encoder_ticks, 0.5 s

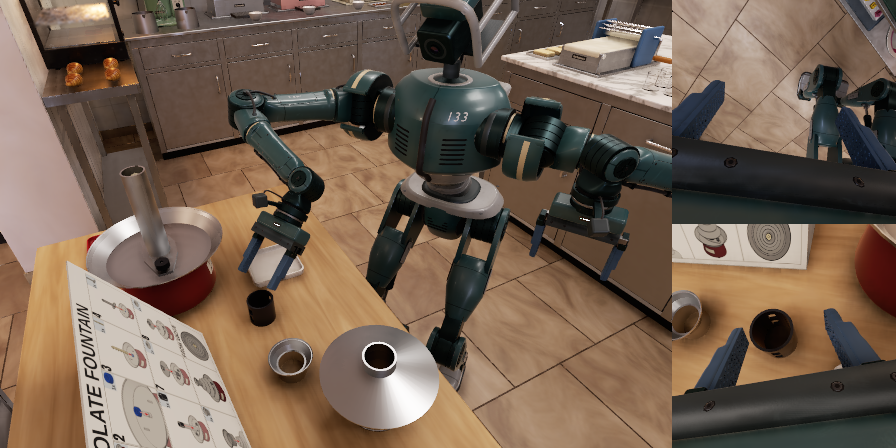R joints 99 38 -107 110 -139 70 91, 575 -149 91, 75 -6 -66, -8 -100 0, 76. L joints 147 93 -124 133 -76 108 -137, 279 359 151, 0 0 -100, 0 -100 0, 110. Torso joints 290. Base. Camera 1003 349 668, -66 -47 -58, -56 83 -2
3169,2483,826,3303,469,2845,3083,76,3722,3108,638,3564,1186,3279,493,110,290,0,0,2048

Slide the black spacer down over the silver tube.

3161,2537,801,3341,433,2704,2995,76,3719,3110,635,3566,1181,3276,493,110,293,0,0,2048
